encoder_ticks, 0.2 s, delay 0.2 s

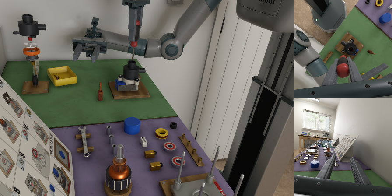R joints 23 8 15 74 92 -92 98, 655 -155 154, 26 97 0, 97 -26 0, 50. L joints 91 -13 -100 87 91 -80 -123, 461 -223 210, 0 0 -100, 68 73 0, 29. Torso joints 871. Base. Camera 734 712 484, -31 -82 -48, -95 30 10
2305,2139,2215,2888,3092,1006,3160,50,3088,1900,913,3038,3088,1139,647,29,871,0,0,2048

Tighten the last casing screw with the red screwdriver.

2306,2139,2214,2887,3092,1006,3160,50,3072,1900,920,3037,3074,1129,157,0,870,0,0,2048
